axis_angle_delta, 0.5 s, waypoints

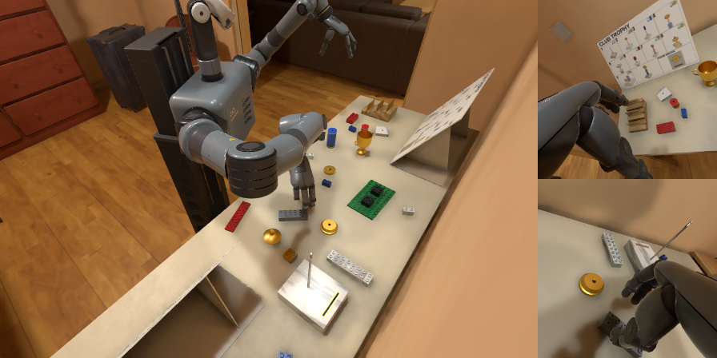R 381 -163 848, 4 -3 -100, 38 -92 4, 47, tips 17 15 123, 26 79 124, 6 78 124, -13 40 67. L 382 453 1058, 0 0 -100, -100 0 0, 96, tips 17 13 122, 29 -106 123, 6 -107 125, -18 -107 121. Base. Camera 469 -741 1512, -24 67 -70, 96 28 -6

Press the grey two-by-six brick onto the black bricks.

right position: -3.4 -1.7 -1.8; rotation: -0.05 0.16 -0.99 6.4; thumb: -0.1 0.0 0.0; index: 0.0 -0.1 0.0; middle: 0.0 0.0 0.0; ring: 0.0 0.0 -0.1
left position: 0.0 0.0 0.0
base: 0.0 0.0 0.0
